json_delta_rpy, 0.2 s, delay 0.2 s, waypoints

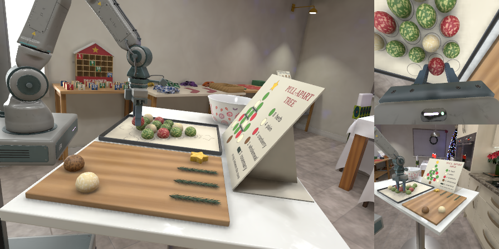R 427 -59 56, 0 -1 -100, 15 -99 1, 41. Base. Camera 412 -912 303, 22 93 -28, 97 -20 10

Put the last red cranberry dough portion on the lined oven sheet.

{"arm": {"position": {"x": -1.4, "y": -0.3, "z": -6.1}, "rotation": {"roll": 0.1, "pitch": -0.1, "yaw": 0.8}}, "base": {"forward": -0.3, "left": 0.0, "turn_left": 0.0}}
